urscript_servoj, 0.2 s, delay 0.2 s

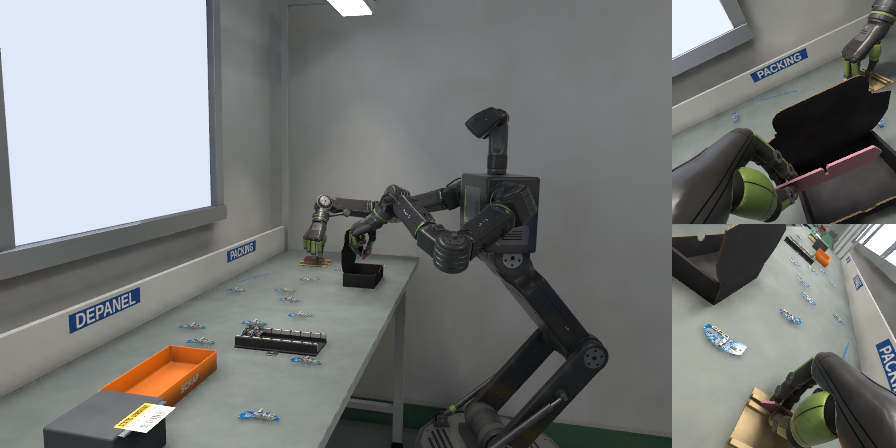R joints 68 37 -53 54 95 -79 -62, 602 -267 30, 0 0 -100, 34 94 0, 4, tips 15 35 124, 24 54 126, 6 55 126, -10 40 66, -21 39 60. L joints 64 38 -55 119 55 -81 58, 470 62 121, -5 -26 -97, -96 27 -2, 0, tips 16 -38 124, 24 -51 126, 6 -52 125, -10 -43 56, -22 -42 51. Torso joints 382. Base. Camera 664 1716 444, -6 -99 -14, -100 6 1
servoj([1.1827, 0.6496, -0.9314, 0.9353, 1.6539, -1.3766, -1.0908]) # right
rq_move(244) # right
set_thumb([0.015, 0.035, 0.124]) # right
set_index([0.024, 0.054, 0.126]) # right
set_middle([0.006, 0.055, 0.126]) # right
set_ring([-0.010, 0.040, 0.066]) # right
set_little([-0.021, 0.039, 0.060]) # right
servoj([1.1154, 0.6703, -0.9678, 2.0711, 0.9682, -1.4100, 1.0072]) # left
rq_move(255) # left
set_thumb([0.016, -0.038, 0.124]) # left
set_index([0.024, -0.051, 0.126]) # left
set_middle([0.006, -0.052, 0.125]) # left
set_ring([-0.010, -0.043, 0.056]) # left
set_little([-0.022, -0.042, 0.051]) # left
set_torso([0.382])
set_base([0.000, 0.000, 0.0000])

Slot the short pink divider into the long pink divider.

servoj([1.1875, 0.6544, -0.9294, 0.9458, 1.6539, -1.3832, -1.0810]) # right
rq_move(255) # right
set_thumb([0.015, 0.042, 0.123]) # right
set_index([0.023, 0.049, 0.124]) # right
set_middle([0.006, 0.052, 0.124]) # right
set_ring([-0.010, 0.040, 0.065]) # right
set_little([-0.021, 0.039, 0.059]) # right
rq_move(254) # left
set_thumb([0.018, -0.051, 0.120]) # left
set_index([0.023, -0.044, 0.123]) # left
set_middle([0.006, -0.046, 0.122]) # left
set_ring([-0.011, -0.043, 0.056]) # left
set_base([0.000, 0.000, 0.0001])
